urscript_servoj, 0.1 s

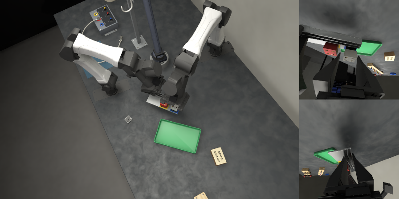R joints 54 -23 130 43 95 7, 214 -102 99, 36 35 -87, -71 70 -1, 19. L joints 53 15 90 45 92 7, 318 -38 123, 34 -38 -86, 71 70 -3, 48. Camera 708 -185 1117, -42 5 -91, 34 94 -11
servoj([0.9437, -0.4074, 2.2775, 0.7538, 1.6541, 0.1297]) # right
rq_move(192) # right
servoj([0.9205, 0.2597, 1.5663, 0.7879, 1.6092, 0.1267]) # left
rq_move(90) # left

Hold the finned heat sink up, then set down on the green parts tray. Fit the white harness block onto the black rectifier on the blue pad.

servoj([0.9295, -0.4103, 2.2775, 0.7480, 1.6353, 0.1009]) # right
rq_move(226) # right
servoj([0.9038, 0.2506, 1.5595, 0.8219, 1.5530, 0.1295]) # left
rq_move(70) # left
